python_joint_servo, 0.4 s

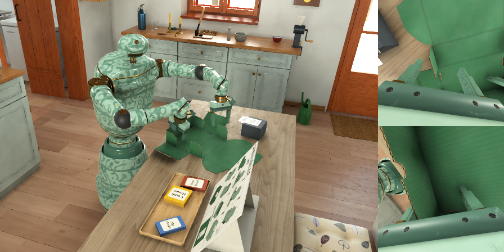R joints 96 22 -80 88 136 -117 16, 514 -61 25, -24 14 -96, 97 0 -24, 77. L joints 112 13 -89 54 126 -108 48, 681 102 103, 11 -7 -99, -46 -89 1, 80. Torso joints 187. Base. Camera 1443 -1240 893, -52 71 -47, 80 60 4
right.servo_j([1.677, 0.392, -1.391, 1.530, 2.368, -2.033, 0.271])
right.gripper.move(0.077)
left.servo_j([1.954, 0.226, -1.545, 0.941, 2.206, -1.877, 0.836])
left.gripper.move(0.080)
torso.move(0.187)
base.move(0.000, 0.000, 0.000)

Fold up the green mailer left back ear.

right.servo_j([1.649, 0.379, -1.395, 1.484, 2.377, -2.038, 0.237])
right.gripper.move(0.080)
left.servo_j([1.888, 0.167, -1.452, 0.847, 2.094, -1.967, 0.183])
left.gripper.move(0.081)
torso.move(0.186)
